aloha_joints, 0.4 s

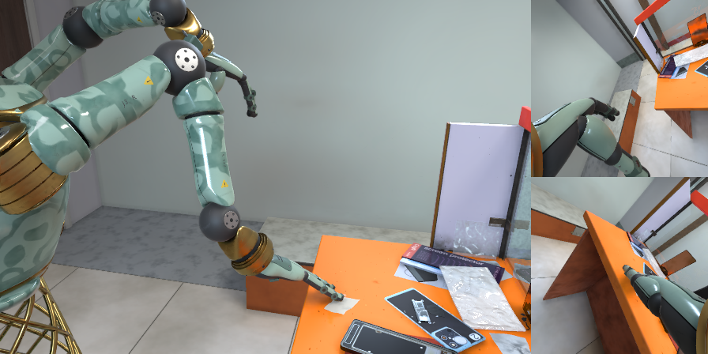R joints 120 -8 -21 125 -12 40 35, 386 -267 651, 1 -1 -100, 94 -35 1, 25, tips 47 87 63, 22 121 81, 3 128 87. L joints 131 -2 81 72 97 82 -106, 422 -55 927, 0 0 -100, -100 0 0, 81, tips 13 10 103, 18 -89 104, 3 -89 105. Torso joints 491. Camera 36 -700 1070, 55 77 -33, 81 -59 -1
[2.292, -0.042, 1.407, 1.264, 1.692, 1.434, -1.851, 1.00, 0.013, 0.010, 0.103, 0.018, -0.089, 0.104, 0.003, -0.089, 0.105, 2.090, -0.143, -0.366, 2.173, -0.206, 0.690, 0.619, 0.31, 0.047, 0.087, 0.063, 0.022, 0.121, 0.081, 0.003, 0.128, 0.087, 0.491]

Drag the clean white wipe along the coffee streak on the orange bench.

[2.290, -0.043, 1.406, 1.258, 1.692, 1.434, -1.855, 1.00, 0.013, 0.010, 0.103, 0.018, -0.089, 0.104, 0.003, -0.089, 0.105, 2.092, -0.142, -0.352, 2.146, -0.219, 0.650, 0.624, 0.28, 0.047, 0.088, 0.063, 0.022, 0.122, 0.080, 0.007, 0.126, 0.089, 0.491]
